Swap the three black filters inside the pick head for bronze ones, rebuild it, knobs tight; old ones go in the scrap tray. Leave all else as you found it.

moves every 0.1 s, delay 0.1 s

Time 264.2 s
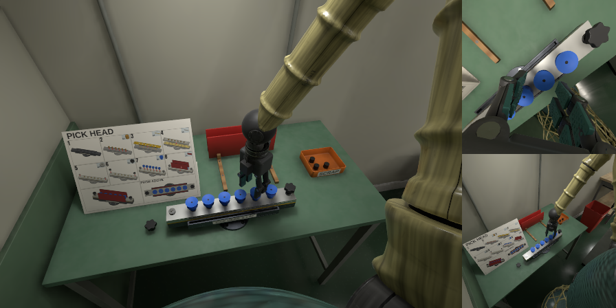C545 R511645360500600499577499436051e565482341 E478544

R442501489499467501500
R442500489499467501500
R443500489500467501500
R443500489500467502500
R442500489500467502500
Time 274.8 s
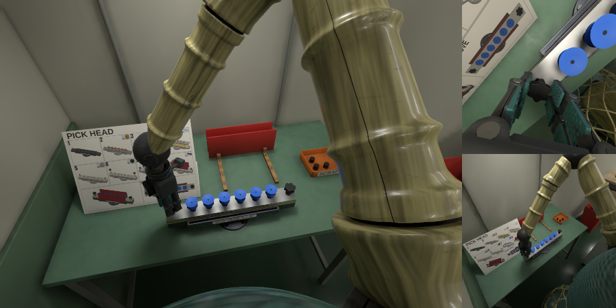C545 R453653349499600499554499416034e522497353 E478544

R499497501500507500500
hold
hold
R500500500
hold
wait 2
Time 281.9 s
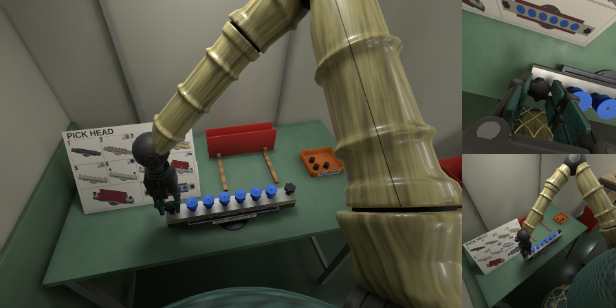C545 R453653348500600498600500496034e535509365 E478544

R498500502501554500500
R499500502501554500500
R499500502500554500500
R499500502500540499500
R500500502501521499500
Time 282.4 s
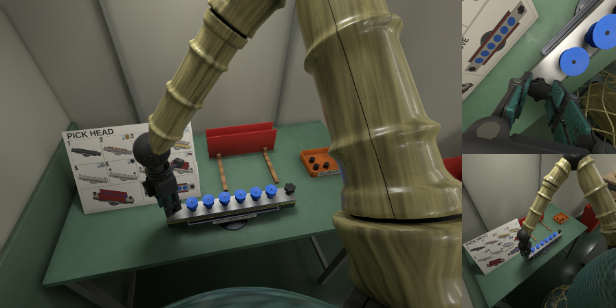C545 R453653349499600498555499416034e525499356 E478544

R500500502500508499500
hold
hold
R500500500500500500500
hold
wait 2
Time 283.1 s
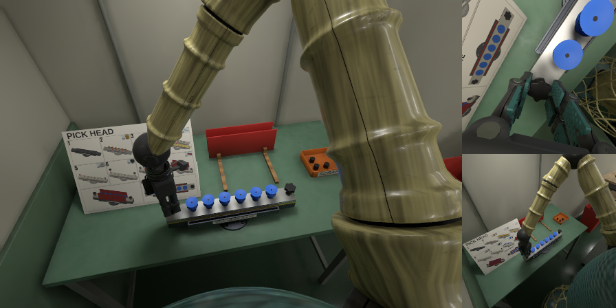C545 R453653348499600498548499412034e523498354 E478544

R500500500500500500500
hold
hold
hold
R500500500500500500517
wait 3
R500500499500497500500
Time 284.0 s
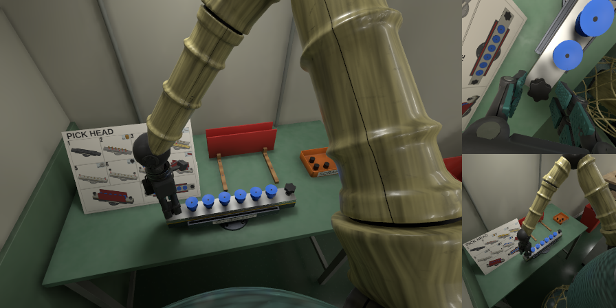C545 R453653348499600498548499412051e523498354 E478544

R500500500500479500500
R500499501501458500500
R500500502501448500500
R500500501500447500500
R499500499500447500500
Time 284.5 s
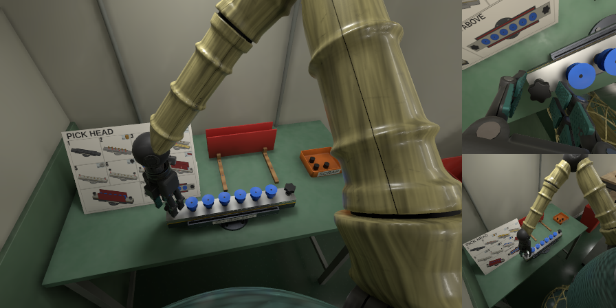C545 R452653349500600499595500468051e533507363 E478544

R499500499500447500500
R500500500500448500500
R500500500500449500500
R500500500500449501500
R500500500500449501500
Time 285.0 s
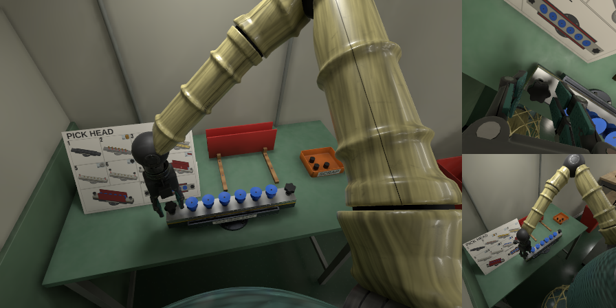C545 R452653349500600499578501563051e542517370 E478544

R500501499500450500500
R499500500500450500500
R499500500500450500500
R500500500500449500500
R500500499500449501500
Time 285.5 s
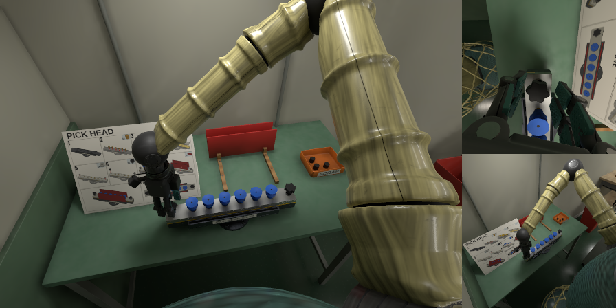C545 R452653348500600498491502600051e547525374 E478544

R500500499500450501500
R500500500500450500500
R500500500500449500500
R499500500500449500500
R500500500501450500500
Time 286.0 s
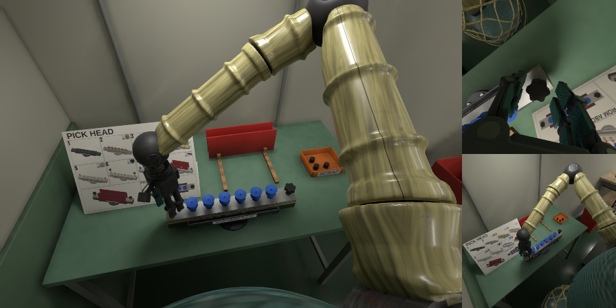C545 R452653348500600498412501548051e550531377 E478544

R500500499500450500500
R500500499500449500500
R500500500500449501500
R500500500500449500500
R500500500500450500500e505512504
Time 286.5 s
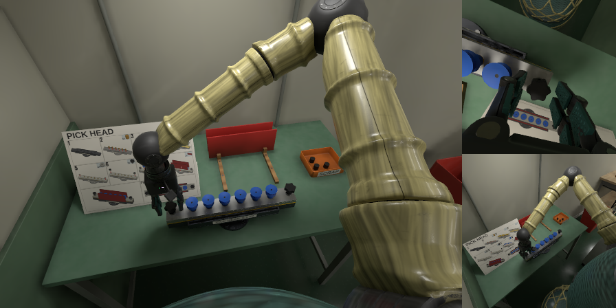C545 R452653348500600498411499454051e553535378 E478544

R499500500500451500500
R500500500500464500500
R500500499500481500460
R499500499500492500460
R499500500500498500460
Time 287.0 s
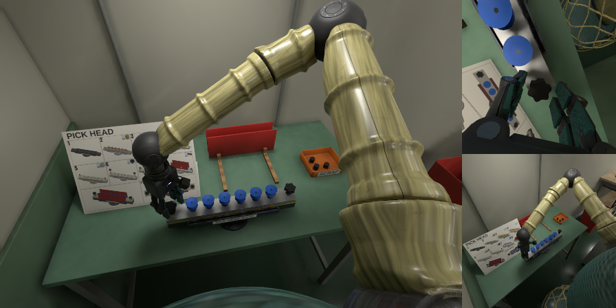C545 R452653348500600498449499414035e554539379 E478544

R500500500500500500465
R500500500500502500500
R500500500500518500500
R500500500500538500500
R500500500500548500500
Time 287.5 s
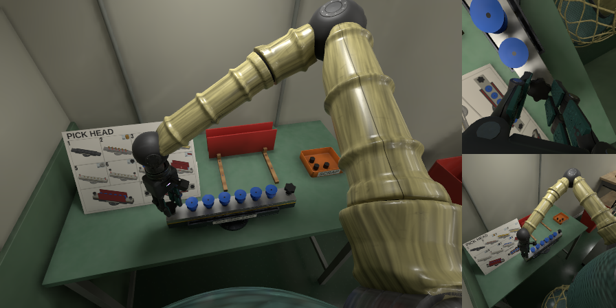C545 R452653348500600498427499432034e553538379 E478544

R499500500500551500500
R499500499500551500500
R499500499500551500500
R499500499500550500500
R499500499500550500500
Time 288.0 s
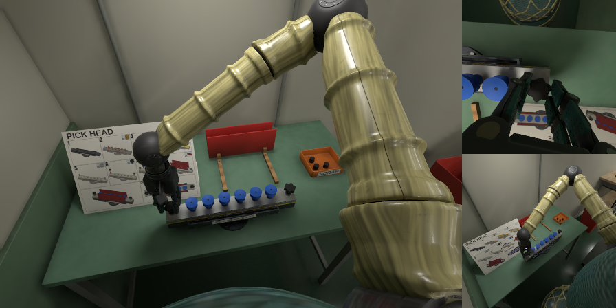C545 R453653348500600499403500523034e551532377 E478544

R498500499500551499500
R498500499500551499500
R498500500499551500500
R497500500499551500500
R497500500499550500500
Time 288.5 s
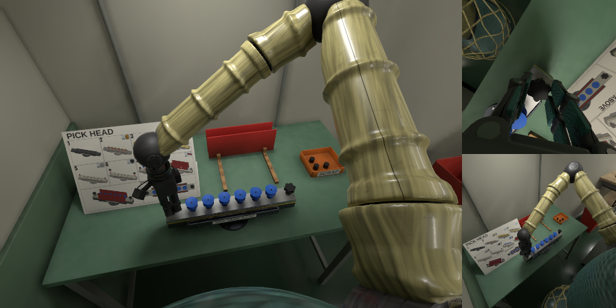C545 R453653348500600499465501594034e548526375 E478544

R497500500499550500500
R497500501499551500500
R497500501499551500500
R497500501499551500500
R497500501499551500500
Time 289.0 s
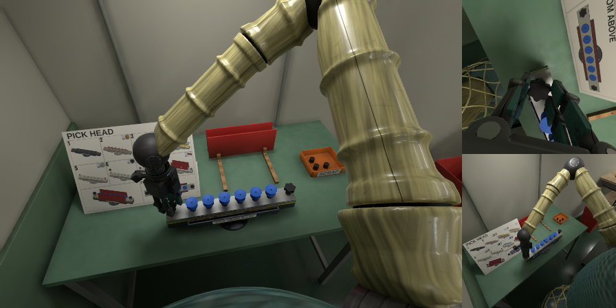C545 R453653348500600499558501582034e543519371 E478544

R497500502499551500500
R497500502500551500500
R498500502500551500500
R498500502500552500500
R498500502500553500500
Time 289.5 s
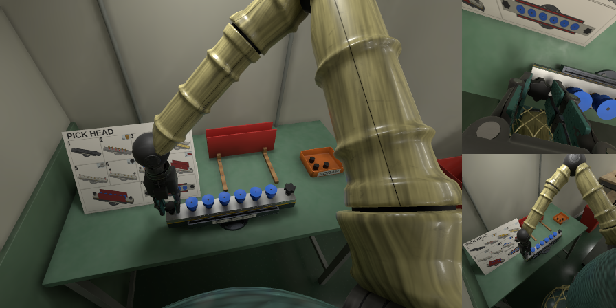C545 R453653348500600498600500496034e536511366 E478544

R498500502501554500500
R499500502501554500500
R499500502500554499500
R499500502500540499500
R499500502501520499500
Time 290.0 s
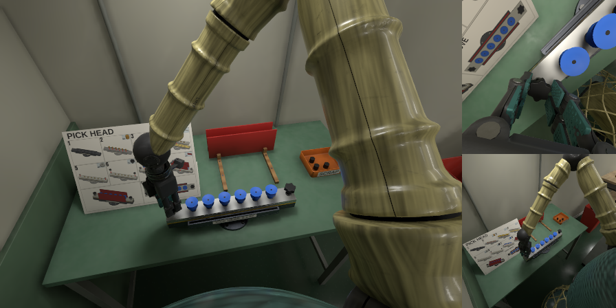C545 R453654349499600498555499416034e526500357 E478544

R500500502500508499500
hold
hold
R500500500500500500500
hold
hold
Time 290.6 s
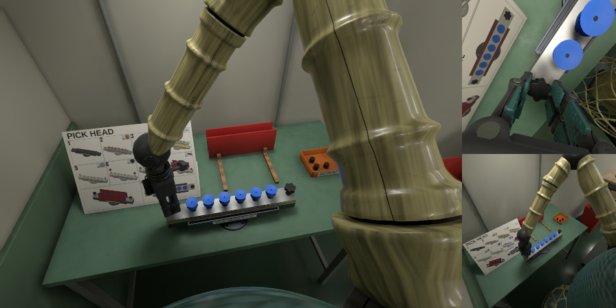C545 R453653348499600498548499412034e525499355 E478544

hold
R500500500500499500517
hold
R500500500500500500500
hold
R500500500500494500500
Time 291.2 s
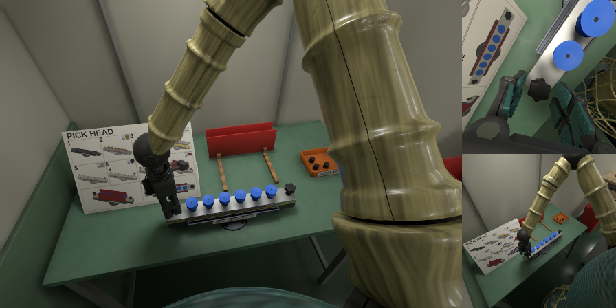C545 R453654348499600498548499412051e525499355 E478544

R499500500500473499500
R499500501501454500500
R500500501500447501500
R501500500500446500500
R500500500500447500500
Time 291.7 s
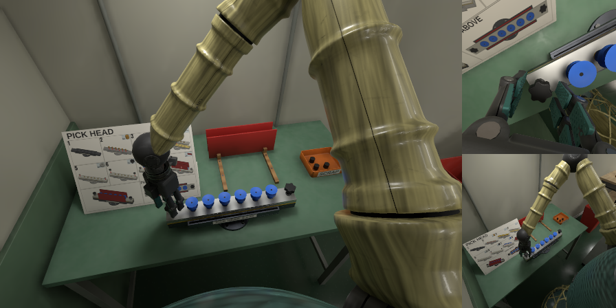C545 R452654348500600498593500464051e534509364 E478544

R499500499500447500500
R499500500500448501500
R500500500500449501500
R500500500500450500500
R500500499500450500500
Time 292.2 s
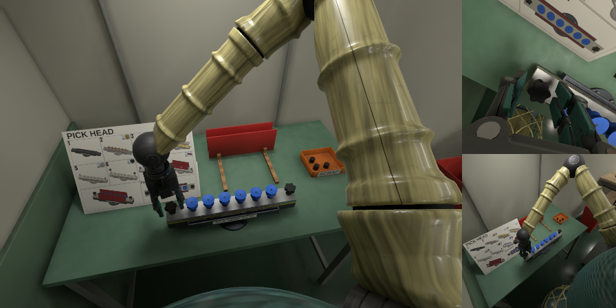C545 R452653348500600498580501560051e542519371 E478544

R499500500500449501500
R500500500500449501500
R501500500501450500500
R500500499501450500500
R499501499500449500500
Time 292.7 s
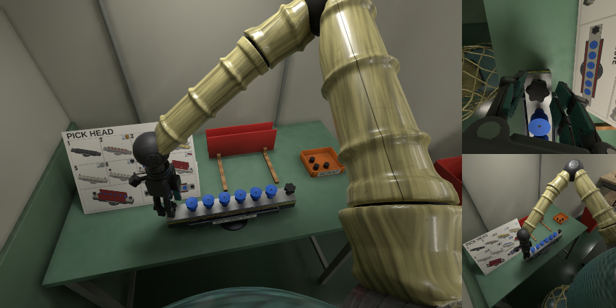C545 R452653348500600499495501600051e547526374 E478544

R499500500500449500500
R500500500500450500500
R500500499500450500500
R499500499500449500500
R500500500500449500500
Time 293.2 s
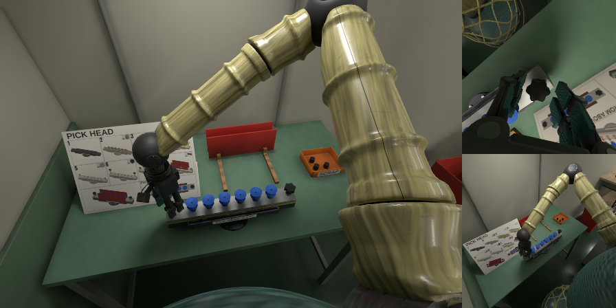C545 R452653348500600499414501552051e550531377 E478544

R501500500500450500500
R500500500500450500500e508512505
R499500500500449500500
R500500500500449500500
R499500500500450501500
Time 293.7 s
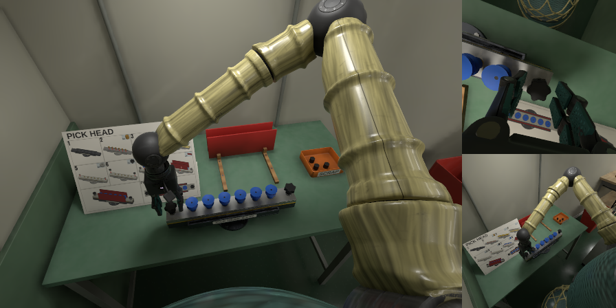C545 R452654348500600498409499458051e553537379 E478544

R500500499500454500500
R500500500500469500500
R500500500500485500460
R500500500500494500460
R500500499500498500460
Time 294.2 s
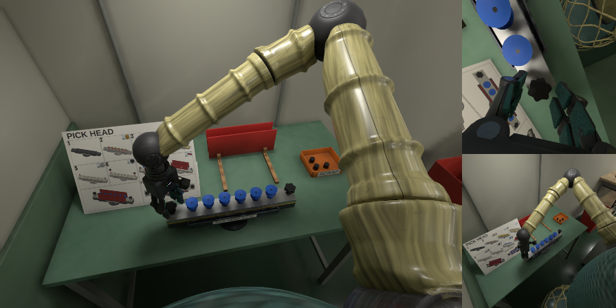C545 R452654348500600498449498414039e554539379 E478544

R500500500500500500465
R500500500500506500500
R500500500501524500500
R500500500500542500500
R499500500500550500500
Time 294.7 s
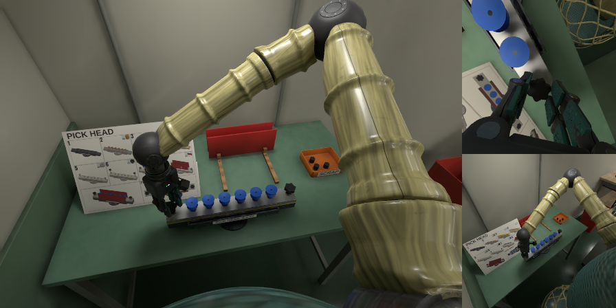C545 R452654348500600498430499429034e553537379 E478544

R499500500500551500500
R499500499500551499500
R499500499500551499500e496494498
R499500499500550499500
R498500499500550499500
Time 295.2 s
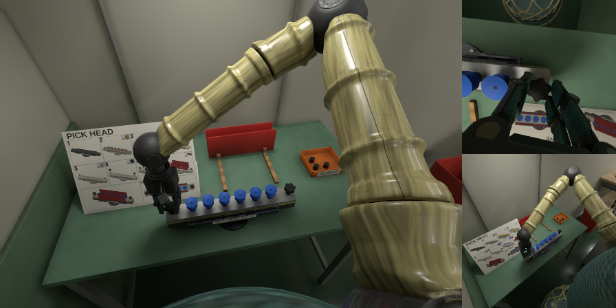C545 R453653348499600499402500519034e552533377 E478544

R498500499499551499500
R498500500499551499500
R498500500499551499500
R497500500499551500500
R497500500499551500500
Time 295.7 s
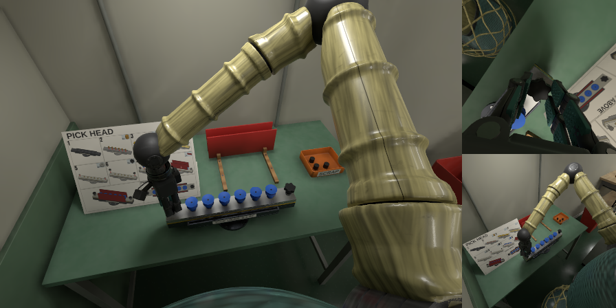C545 R453654348500600499461501592034e548527375 E478544

R497500500499550500500
R497500501499550500500
R497500501499551500500
R497500501499551500500
R497500501499551500500
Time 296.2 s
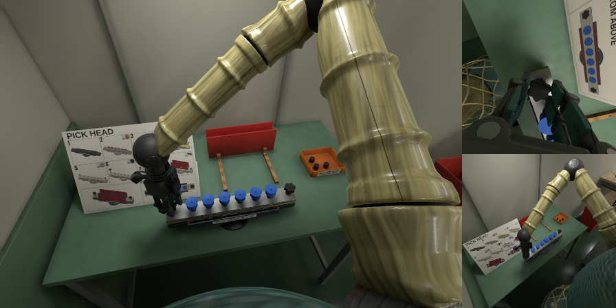C545 R453654348500600499554500584034e543520372 E478544

R497500502499551501500
R497500502500551501500
R498500502500551501500
R498500502500551500500
R498500502500552500500
